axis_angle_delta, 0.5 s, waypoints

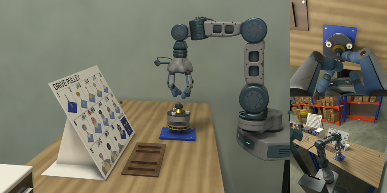R 454 -9 183, -1 1 -100, -82 -57 0, 33, tips 0 1 143, 23 0 157, 0 53 161, -22 0 158. Base. Camera 776 1394 473, -12 -97 -21, -99 12 1

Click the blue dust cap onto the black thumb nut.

position: 3.0 -9.3 2.0; rotation: -0.56 -0.68 0.48 12.2; gripper: 3.5; thumb: 0.0 1.0 -0.6; index: 0.0 0.0 0.0; middle: 0.0 1.1 0.0; ring: 0.1 0.0 0.0
base: 0.0 0.0 0.0
